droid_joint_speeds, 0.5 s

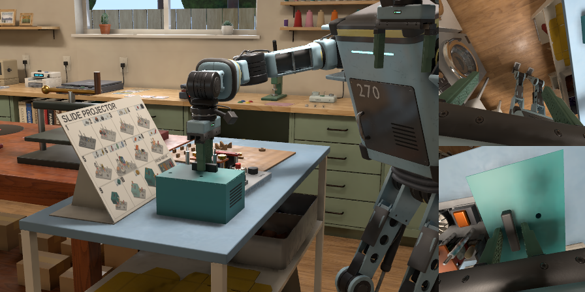R joints 101 9 -85 54 81 -88 93, 613 -78 922, 0 0 -100, 74 67 0, 33. L joints 143 68 -86 123 -59 111 -110, 333 313 1198, 0 0 -100, 15 -99 0, 110. Torso joints 459. Base. Camera 1175 1206 1282, -42 -88 -22, -90 43 0

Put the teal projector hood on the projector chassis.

[-0.01, 0.00, 0.00, -0.01, -0.01, 0.01, 0.00, 1.00, 0.00, 0.00, 0.00, 0.00, 0.00, 0.00, 0.00, 0.00, 0.000, 0.000, 0.000, 0.000]
